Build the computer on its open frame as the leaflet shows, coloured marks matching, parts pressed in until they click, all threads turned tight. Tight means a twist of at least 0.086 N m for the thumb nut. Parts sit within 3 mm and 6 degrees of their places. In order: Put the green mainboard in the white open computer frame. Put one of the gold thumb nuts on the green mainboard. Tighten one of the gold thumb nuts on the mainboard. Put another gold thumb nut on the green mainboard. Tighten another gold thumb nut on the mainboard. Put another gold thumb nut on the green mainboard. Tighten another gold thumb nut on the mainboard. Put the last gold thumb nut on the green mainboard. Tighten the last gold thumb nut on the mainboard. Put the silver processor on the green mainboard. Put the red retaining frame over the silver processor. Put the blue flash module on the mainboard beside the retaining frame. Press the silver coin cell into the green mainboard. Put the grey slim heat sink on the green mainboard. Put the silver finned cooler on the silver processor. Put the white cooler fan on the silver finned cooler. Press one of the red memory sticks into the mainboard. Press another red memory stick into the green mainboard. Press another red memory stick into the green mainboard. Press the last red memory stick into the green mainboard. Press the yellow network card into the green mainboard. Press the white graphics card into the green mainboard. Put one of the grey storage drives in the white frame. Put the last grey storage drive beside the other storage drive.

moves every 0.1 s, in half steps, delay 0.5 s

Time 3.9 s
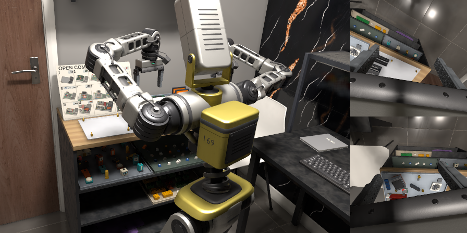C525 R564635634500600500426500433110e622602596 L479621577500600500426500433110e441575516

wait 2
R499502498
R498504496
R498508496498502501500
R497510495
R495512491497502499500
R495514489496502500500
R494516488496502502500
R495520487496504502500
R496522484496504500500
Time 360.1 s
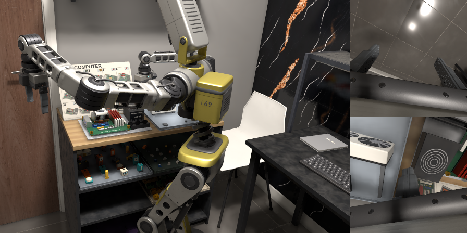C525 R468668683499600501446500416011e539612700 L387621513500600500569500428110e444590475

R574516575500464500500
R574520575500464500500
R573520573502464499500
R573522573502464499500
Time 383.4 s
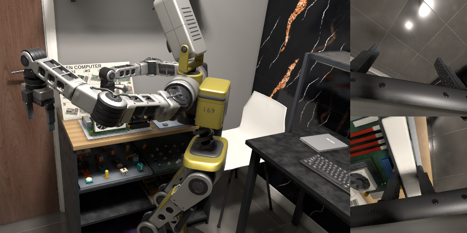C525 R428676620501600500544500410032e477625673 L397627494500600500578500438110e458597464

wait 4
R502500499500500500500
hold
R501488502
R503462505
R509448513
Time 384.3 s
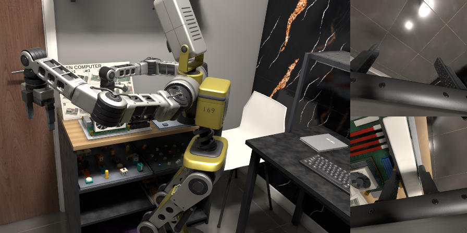C525 R428675620500600500544500410039e476624673 L397627494500600500578500438110e458596464

R520454526
R533468546e533478539
R548482568
R559494580
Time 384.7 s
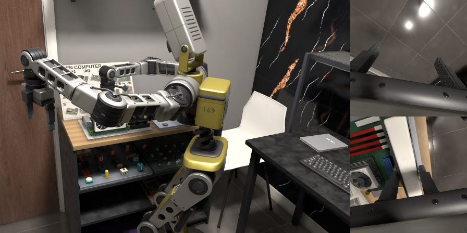C525 R428673620500600500544500410039e477624673 L397627494500600500578500438110e458597464

R561502585
R562504587
R563506589
R563508589
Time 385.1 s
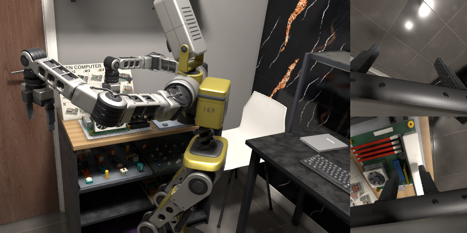C525 R434664628500600500544500410039e481619679 L397627493500600500578500438110e458596464

R563508589
R563508589502500499497
R563508589
R562508587500500500497
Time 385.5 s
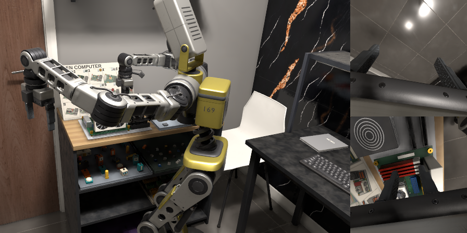C525 R447664647500600500544500410039e499619693 L397627494500600500578500438110e458596464

R562508587
R563508589499500498496
R563508589
R563508589502500499497
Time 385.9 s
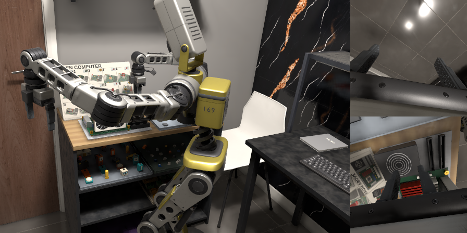C525 R461666667500600500544501410036e522618701 L397627494500600500578500438110e458596464

R563508589
R563508589500500500496
R563508589
R563508589502500499497e545494484
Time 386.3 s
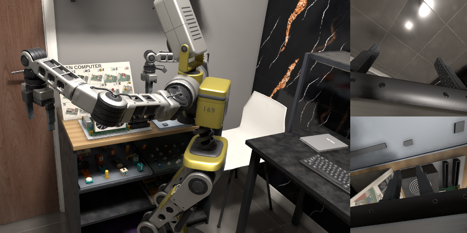C525 R473668684500600500545500410029e544614701 L397627494500600500578500438110e458596464

R562508587
R562508587
R565508588
R563508589
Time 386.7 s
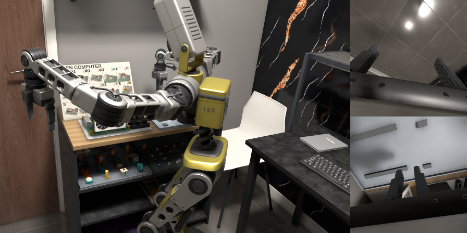C525 R487670704500600500545500411022e559610698 L397627494500600500578500438110e458596464

R562508587
R561512585
R559516585
R550516571
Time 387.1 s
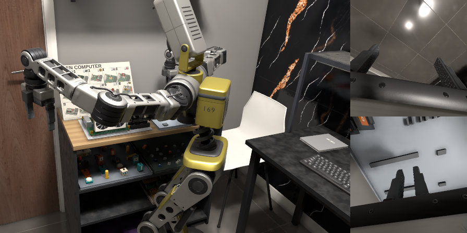C525 R503672726500600500545500410019e566608694 L397627494500600500578500438110e458596464

R539514554
R522508534
R510504515
R501500502500498500500
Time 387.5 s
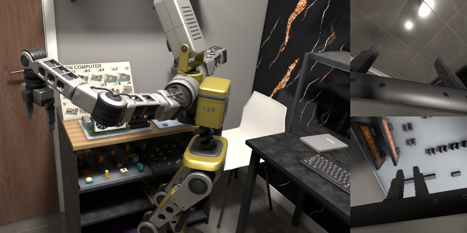C525 R517674746500600500545500410019e567608694 L397627494500600500578500438110e458596464

hold
R498500501
hold
hold
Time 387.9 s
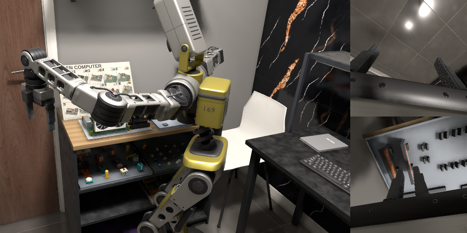C525 R524676756500600500545500411019e563609696 L397627494500600500578500438110e458596464

R500516500
R498532501500502500500
R498534501
R500530500
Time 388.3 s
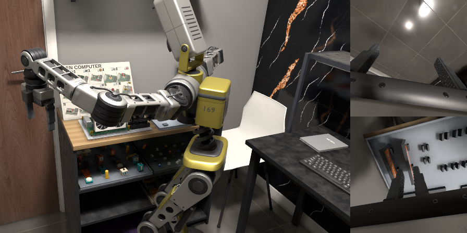C525 R524676756500600500545500411019e562609696 L397627494500600500578500438110e458596464

R500528500
R500526500
R500516500
hold
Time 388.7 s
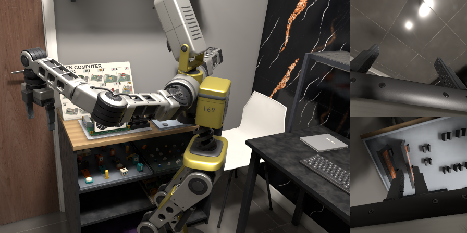C525 R524681756500600500545500411019e561610697 L397627494500600500578500438110e458596464

hold
R500498500501500502481
hold
R500500500
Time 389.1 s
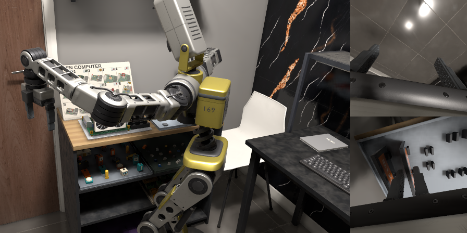C525 R524687756500600500545500410019e560611697 L397627494500600500578500438110e458596464

hold
R500498500
R500486500
R500472500
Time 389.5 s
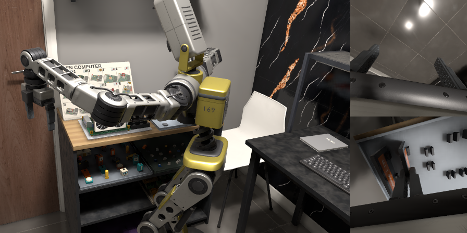C525 R524687756500600500545500411006e560611697 L397627494500600500578500438110e458596464

R500470500
R498474501
R500486500
R500496500
hold
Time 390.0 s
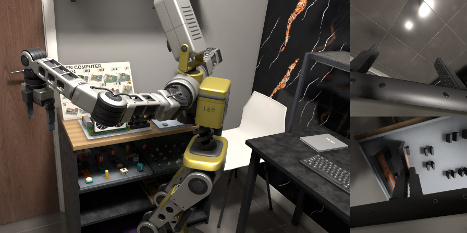C525 R524686756500600500545500411006e560610697 L397627494500600500578500438110e458596464

hold
R490482480
R477468460e529498487
R465468435
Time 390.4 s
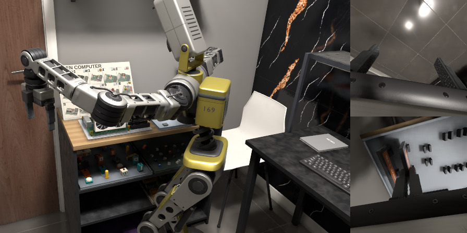C525 R524680756499600500545501410006e562609697 L397627494500600500578500438110e458596464

R454476418499500498500
R449482409
R447486406
R445486405
R445486405
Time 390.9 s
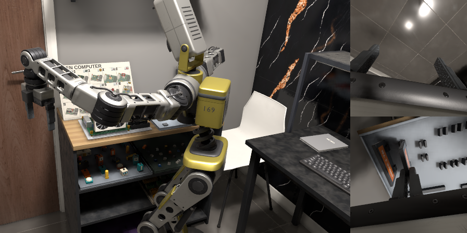C525 R522677752499600501545501410006e565609695 L397627494500600500578500438110e458596464

R446486404
R447486406
R446486407
R445488405
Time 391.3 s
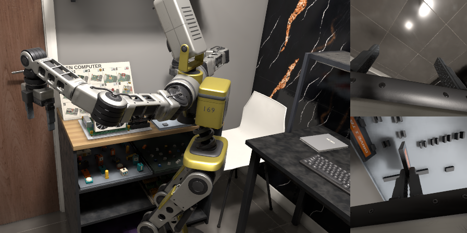C525 R511672733500600501545501411006e570607692 L397627494500600500578500438110e458596464

R446488404
R447486406
R446486407
R445488405
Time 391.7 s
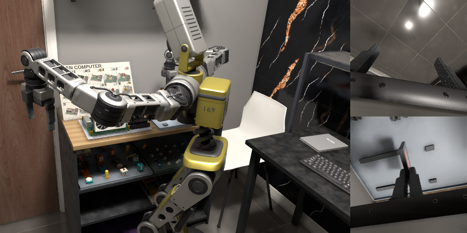C525 R499669712500600501545501410006e569607693 L397627494500600500578500438110e458596464

R445490405
R447494406e403518516
R447504406e398514507
R447516410
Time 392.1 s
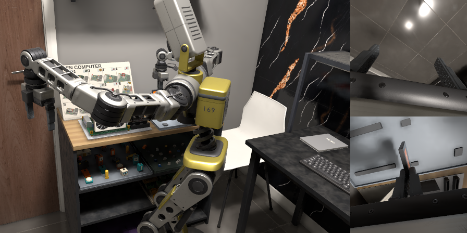C525 R489667693500600501545501410006e559610698 L397627494500600500578500438110e458596464

R453536416
R459550429
R472550449
R481542467
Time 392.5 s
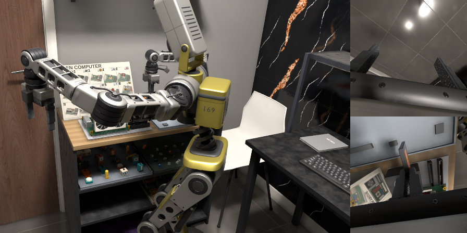C525 R476664669500600501545500411006e540615702 L397627494500600500578500438110e458596464

R492524484
hold
hold
hold
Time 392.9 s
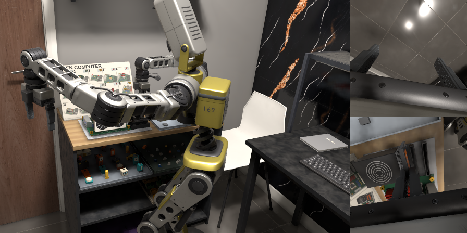C525 R465671651501600501545500410006e518620700 L397627494500600500578500438110e458596464

R496506502
R496514505499500498500
R499516503
R500512500
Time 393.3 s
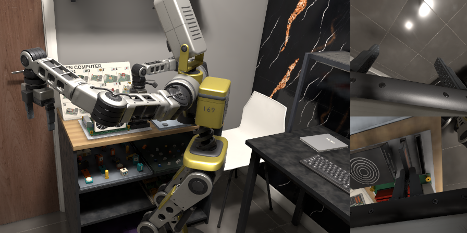C525 R463677647500600500545500410006e513623698 L397627494500600500578500438110e458596464

R500510500
R500510500
hold
hold
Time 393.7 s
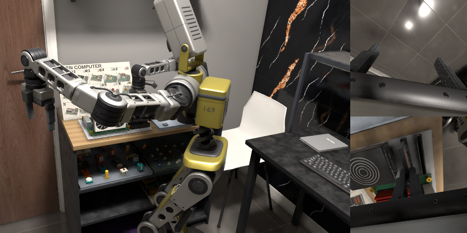C525 R463678647500600500545500410006e513624698 L397627494500600500578500438110e458596464

hold
R500508500
R500518500
R500520500
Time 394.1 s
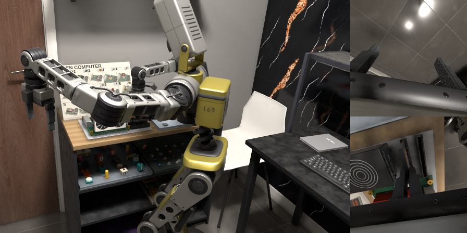C525 R463681647501600500545499411006e513625698 L397627494500600500578500438110e458596464

R500516500
R500512500
R500510500
hold
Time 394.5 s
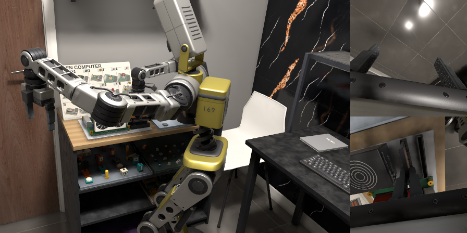C525 R463683647501600500545499410006e513625698 L397627494500600500578500438110e458596464

hold
R500506500501500497510
R500506500502500499507
hold
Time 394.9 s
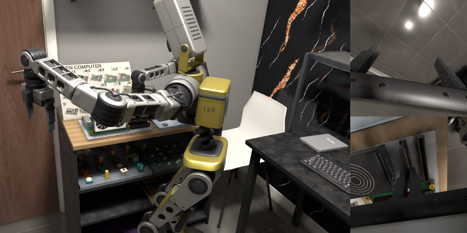C525 R463686647501600500545499410006e514626697 L397627494500600500578500438110e458596464

R500498500
R500494500
R501472502
R504450507
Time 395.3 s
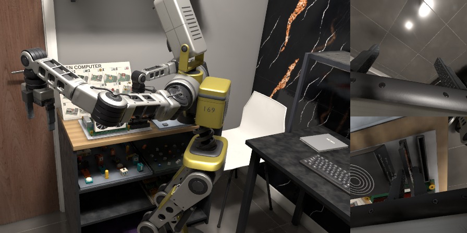C525 R462687647501600500545500411016e514627697 L397627494500600500578500438110e458596464

R509448522
R517458538
R532474562
R540488583
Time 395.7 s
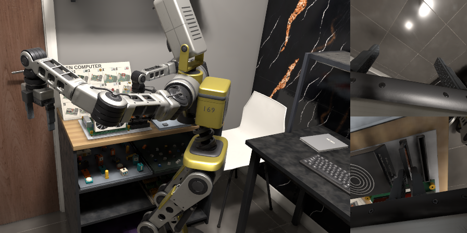C525 R463686647501600500545500411013e513627697 L397627494500600500578500438110e458596464

R545496594
R546498600
R548500599
R548500599
